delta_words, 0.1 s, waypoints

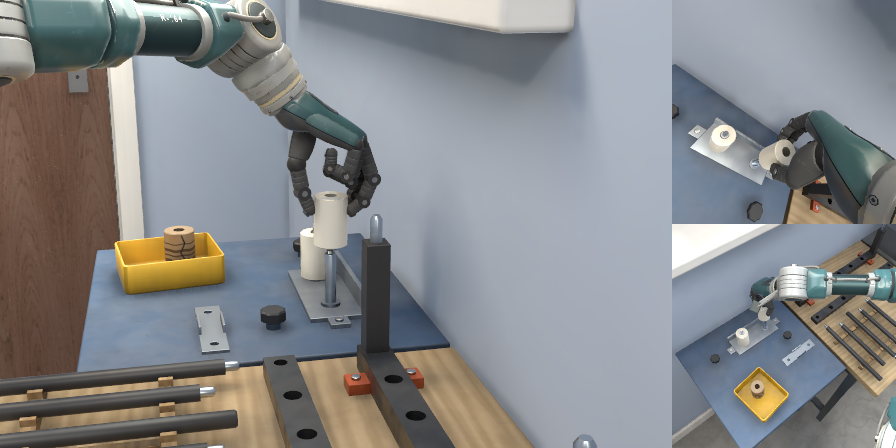R -7 265 966, -1 100 0, 98 1 22, 32, tips 16 23 124, 24 70 125, 6 70 125, -10 43 56, -22 41 51. Base. Camera 1197, 0 29 96, 100 0 0

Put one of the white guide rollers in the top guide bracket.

R down 8 close 14t502521494i499489497m500489496r500500500l501499501 B500500500
